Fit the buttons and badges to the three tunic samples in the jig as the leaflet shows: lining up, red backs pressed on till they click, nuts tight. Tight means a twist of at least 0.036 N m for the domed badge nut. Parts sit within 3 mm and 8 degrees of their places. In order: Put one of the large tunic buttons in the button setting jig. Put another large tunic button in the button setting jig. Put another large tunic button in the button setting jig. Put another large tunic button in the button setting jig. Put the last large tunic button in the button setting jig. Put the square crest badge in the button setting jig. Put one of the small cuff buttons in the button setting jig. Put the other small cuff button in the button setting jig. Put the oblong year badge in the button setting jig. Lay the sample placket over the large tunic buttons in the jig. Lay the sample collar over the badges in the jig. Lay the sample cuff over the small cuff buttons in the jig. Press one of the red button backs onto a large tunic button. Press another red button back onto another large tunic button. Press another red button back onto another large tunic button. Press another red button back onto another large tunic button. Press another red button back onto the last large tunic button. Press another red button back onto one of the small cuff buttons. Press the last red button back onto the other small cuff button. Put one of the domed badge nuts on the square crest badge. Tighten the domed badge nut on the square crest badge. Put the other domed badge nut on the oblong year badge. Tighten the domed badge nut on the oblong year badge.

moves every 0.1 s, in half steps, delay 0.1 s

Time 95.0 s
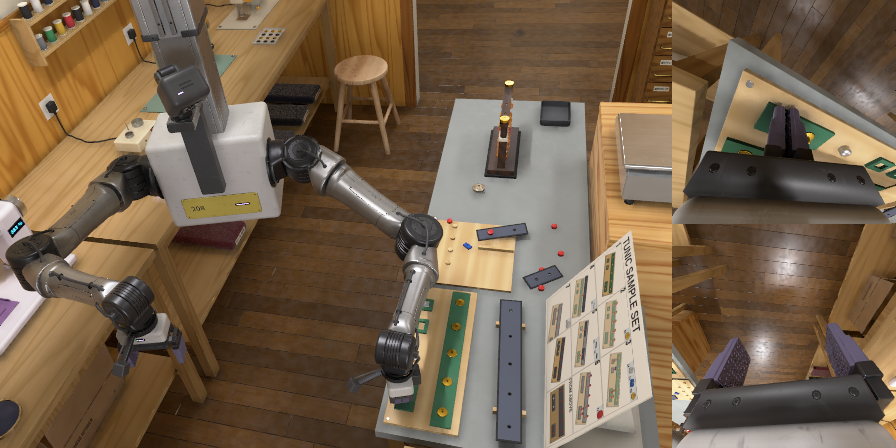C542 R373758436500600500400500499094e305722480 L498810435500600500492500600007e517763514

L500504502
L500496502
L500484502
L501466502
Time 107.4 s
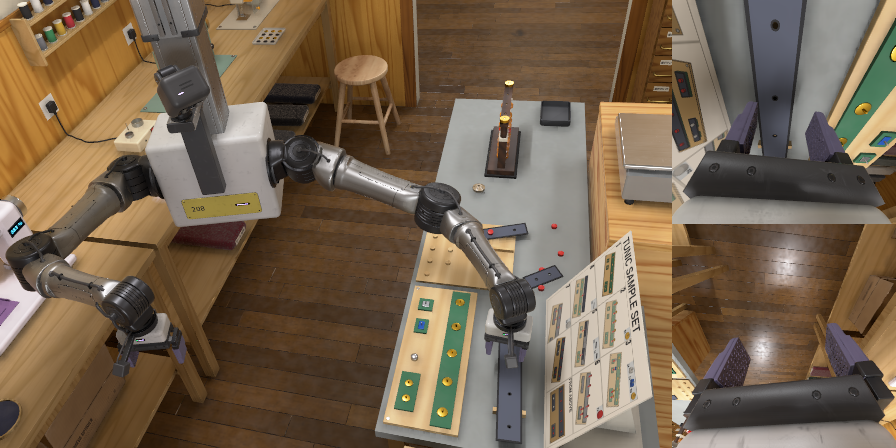C542 R373758436500600500400500499094e305723480 L561801454499600501405499530061e530754529

L507512496
L504512501
L500510500
L500508500
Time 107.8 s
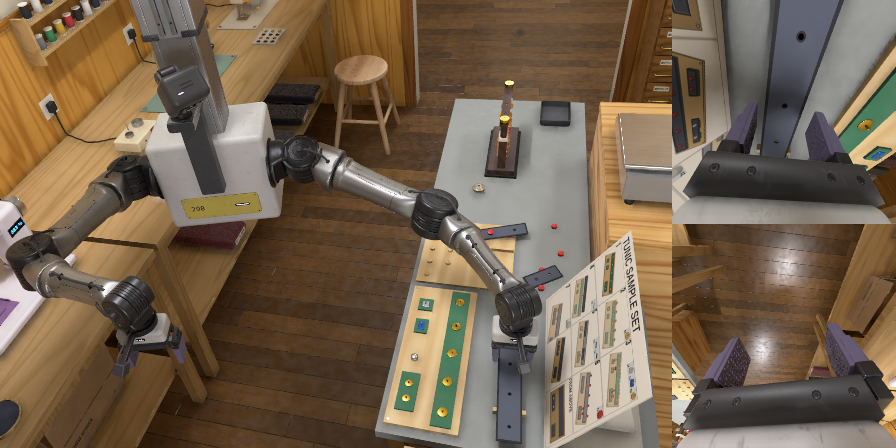C542 R373758436500600500400500499094e305723480 L563804453499600500402499521061e529755526

hold
L500502500
hold
hold
hold
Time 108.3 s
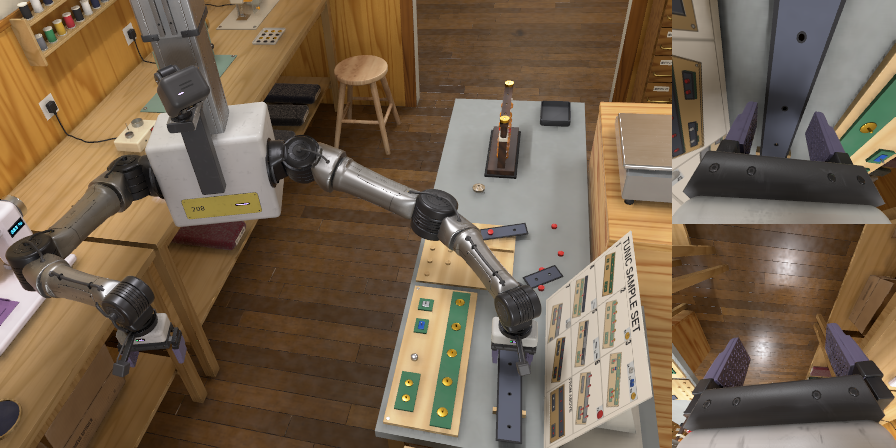C542 R373758436500600500400500499094e305723480 L563805452500600500402500522061e528755526

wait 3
L500502500
L498508500
L498518500
L500524500
L500524500
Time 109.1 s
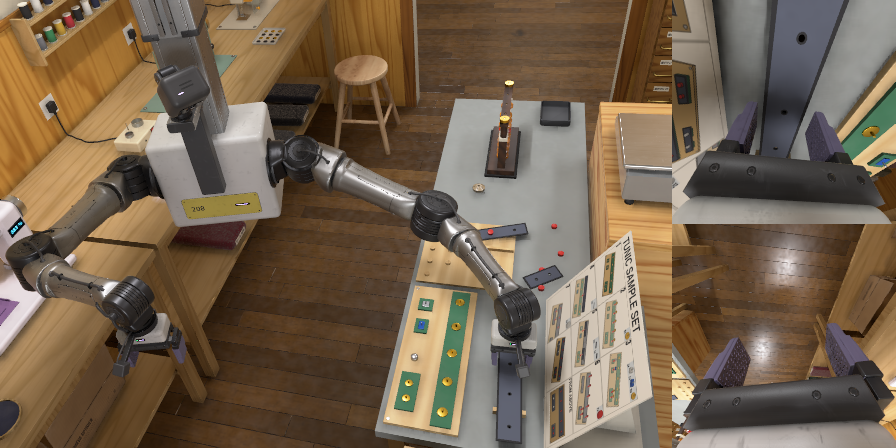C542 R373758436500600500400500499094e305723480 L563808452500600500402500522061e528756526

L500522500
L500514500
L500506500500498500487
L500502500
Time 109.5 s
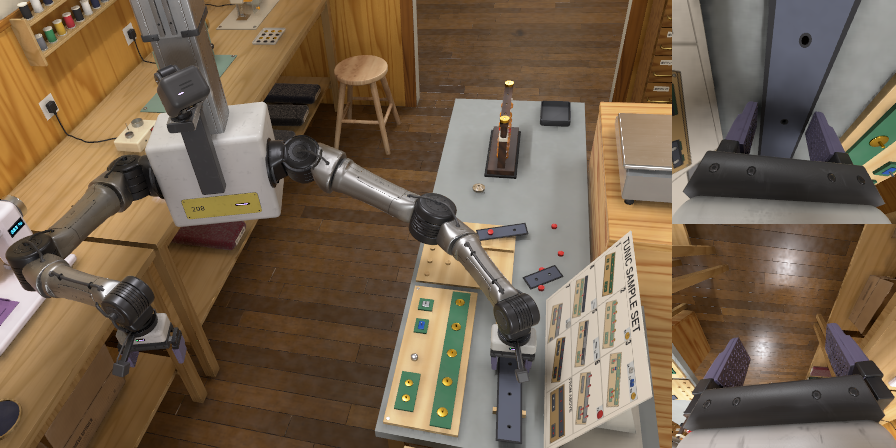C542 R373758436500600500400500499094e305723480 L563811453500600500402500521061e527758526

hold
hold
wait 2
L500498500
L500486500
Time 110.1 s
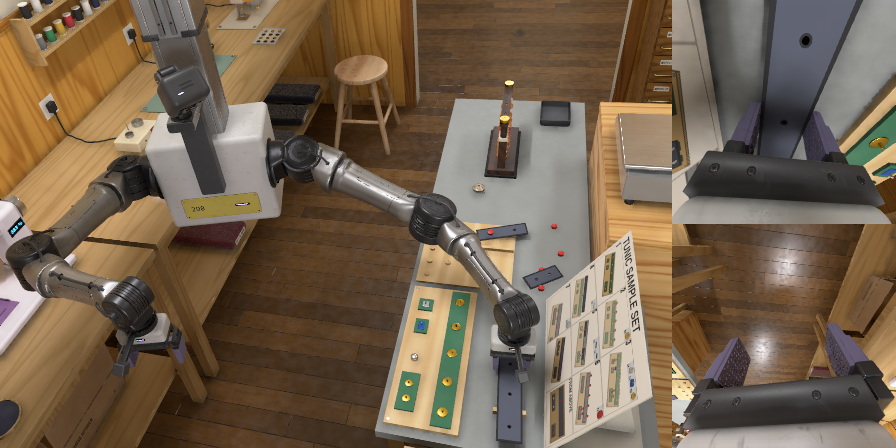C542 R373758436500600500400500499094e305723480 L563812453500600500402500521053e527758526

L500472500
L498454500
L489448503500502500500e515476514
L466464512e524478535
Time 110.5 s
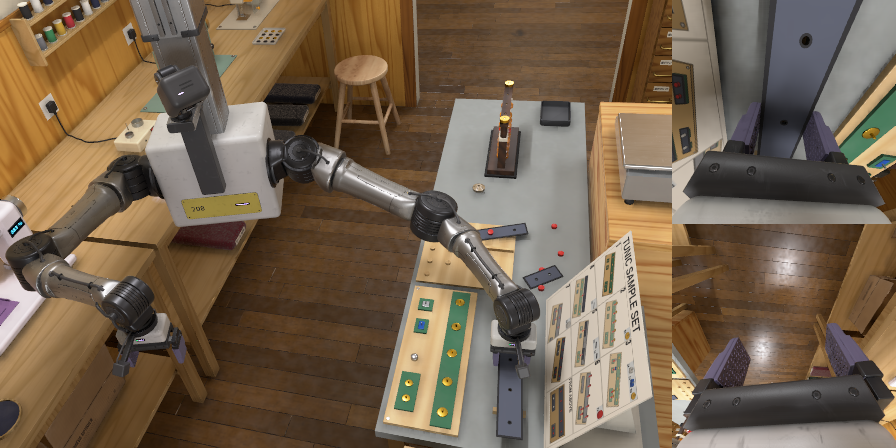C542 R373758436500600500400500499094e305723480 L563806453500600500402500521053e528756527

L439486520500502500500e527490550
L414498530502504500500
L399500535501506502500
L399502533500506502500
